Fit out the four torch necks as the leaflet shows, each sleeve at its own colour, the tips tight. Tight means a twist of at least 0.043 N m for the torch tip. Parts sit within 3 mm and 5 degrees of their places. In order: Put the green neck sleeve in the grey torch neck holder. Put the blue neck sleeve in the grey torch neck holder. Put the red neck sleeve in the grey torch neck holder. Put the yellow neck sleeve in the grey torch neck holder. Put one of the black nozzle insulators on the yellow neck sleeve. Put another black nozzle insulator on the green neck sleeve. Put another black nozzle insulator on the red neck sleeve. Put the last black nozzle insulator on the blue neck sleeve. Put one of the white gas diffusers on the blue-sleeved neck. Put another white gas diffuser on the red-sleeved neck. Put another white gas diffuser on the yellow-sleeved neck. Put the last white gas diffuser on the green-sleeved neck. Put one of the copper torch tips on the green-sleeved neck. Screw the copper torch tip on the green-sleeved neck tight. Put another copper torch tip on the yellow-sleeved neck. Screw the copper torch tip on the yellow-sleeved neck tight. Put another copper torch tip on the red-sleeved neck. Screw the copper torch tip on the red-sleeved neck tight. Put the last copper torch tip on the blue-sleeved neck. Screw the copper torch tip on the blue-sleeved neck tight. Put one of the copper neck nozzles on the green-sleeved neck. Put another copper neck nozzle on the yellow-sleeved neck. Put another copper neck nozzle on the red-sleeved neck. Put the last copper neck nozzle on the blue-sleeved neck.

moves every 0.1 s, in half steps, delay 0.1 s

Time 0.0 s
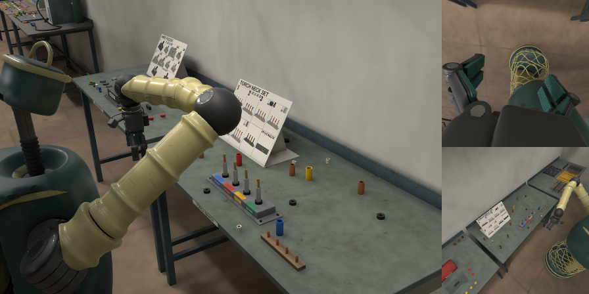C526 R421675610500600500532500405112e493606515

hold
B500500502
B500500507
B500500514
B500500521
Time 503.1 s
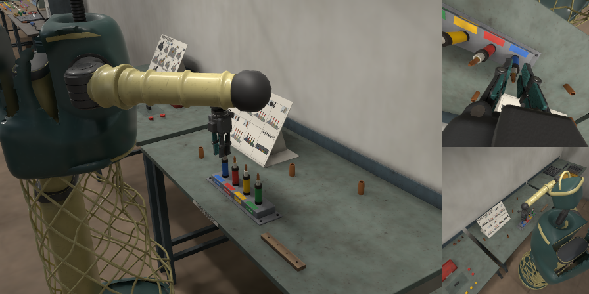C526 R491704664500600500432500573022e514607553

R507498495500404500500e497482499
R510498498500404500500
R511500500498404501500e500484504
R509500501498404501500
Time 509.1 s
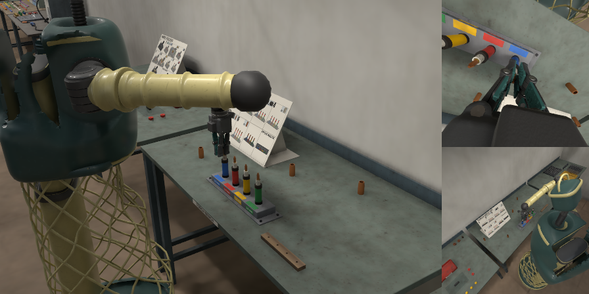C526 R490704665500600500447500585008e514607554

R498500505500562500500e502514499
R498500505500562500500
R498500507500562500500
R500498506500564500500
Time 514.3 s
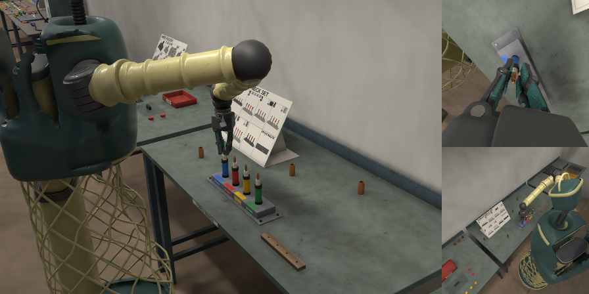C526 R494704669500600500597500475015e516590565

R500500500500484500485
R500500500500492500500
hold
hold
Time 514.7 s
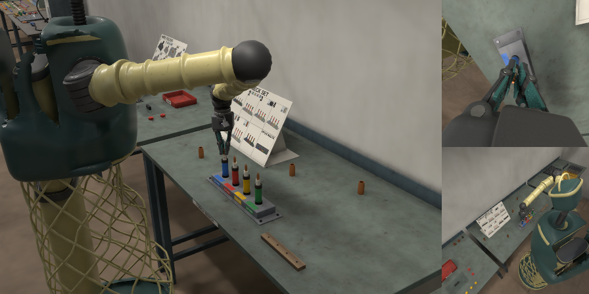C526 R493704669500600500599500485008e516590565

R500500500500510500500
R503500501500520500500
R502500499500532500500
R504500499500542500500
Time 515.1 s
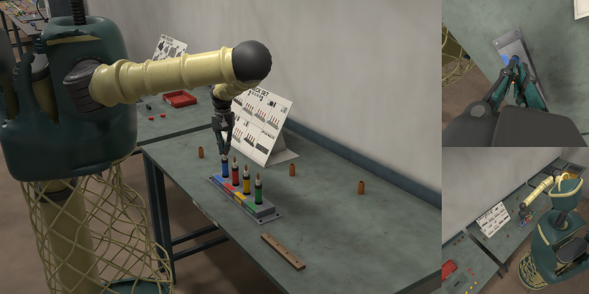C526 R494704669500600500597500475008e516590565

R506500498500552500500e499510492
R506500498500562500500
R506500498500566500500
R505500496500564500500e499510492
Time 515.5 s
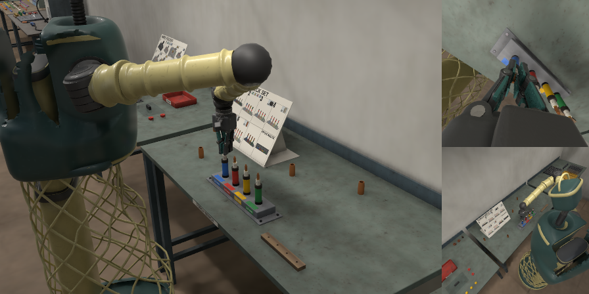C526 R495704668499600500577500437008e516592563

R505500496499564498500
R503500497500564500500
R502500495500564500500e498510488
R502500493500566500500
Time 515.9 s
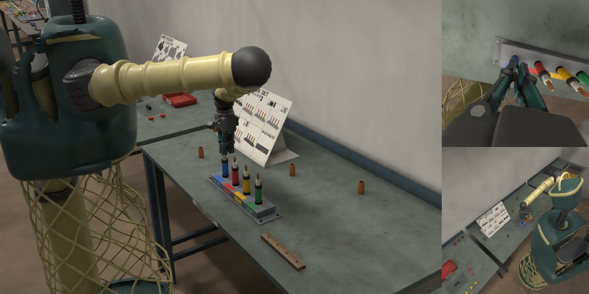C526 R495704667500600500538500407008e516593561

R502500493500566500500
R500500494498564501500e498510490
R500500494498564501500
R498500494500566500500
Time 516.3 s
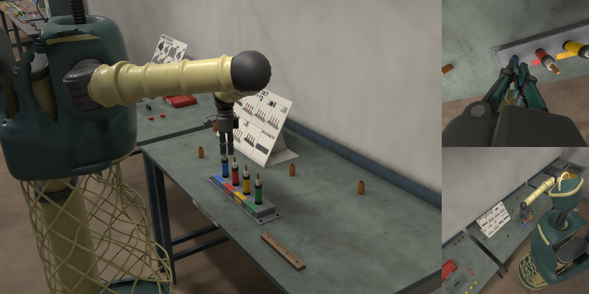C526 R496704666499600500488500401008e515595559

R498500494499566498500e497510491
R496500495499564498500
R496500495500564500500
R496500495500564500500e499512492
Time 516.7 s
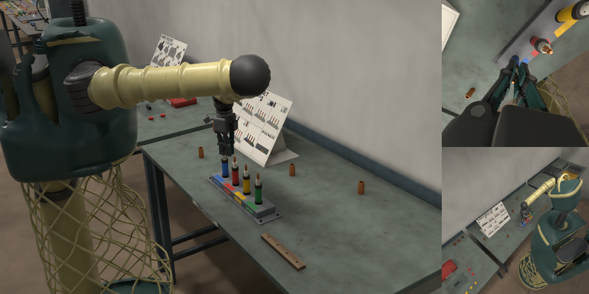C526 R495704664500600500442500419008e514597557

R494500496500566500500
R495500498501566502500
R495500498499564503500
R493500498498564501500e500514496
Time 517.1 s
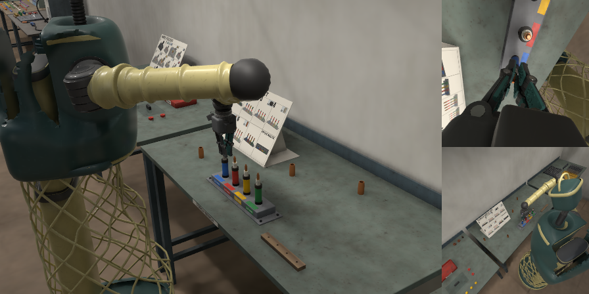C526 R494704664500600500409500457008e514599555

R494500500500566500500
R494500500500564500500
R494500500500564500500
R494500502500566500500e499516496
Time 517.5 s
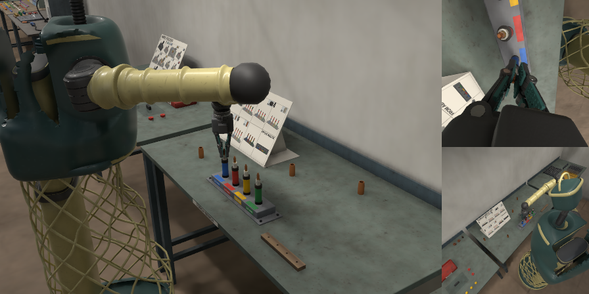C526 R492704663500600500400500506008e514602554

R494500502500566500500
R494500502500564500500
R495500504500564500500e502514499
R495500504500566500500
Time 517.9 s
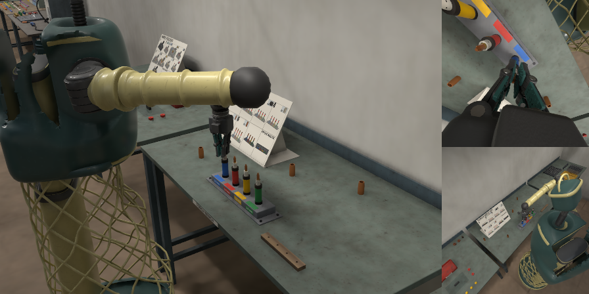C526 R491704664500600500416500553008e514604553

R495500504500566500500
R496500506500564500500
R496500506500564500500e500518500
R496500508500566500500
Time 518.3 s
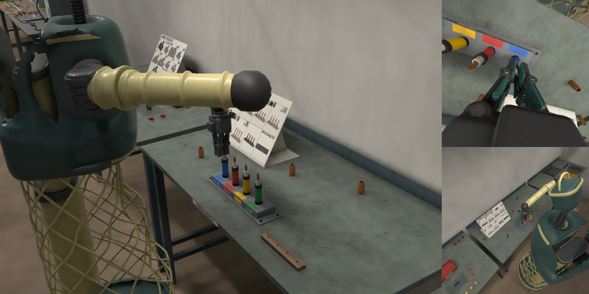C526 R490704665500600500452500588009e515607554

R498500507500566500500
R498500507500562500500e501516502
R500500504500546500500
R499500503500530500500
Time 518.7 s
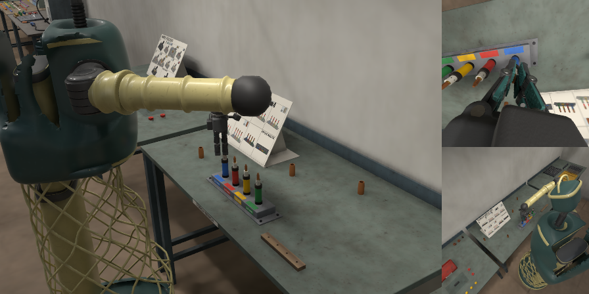C526 R490704666500600500498501600009e515611554

R499500503500524500500
R499500503500522500500
R501500502500520500500
R501500502500522500500
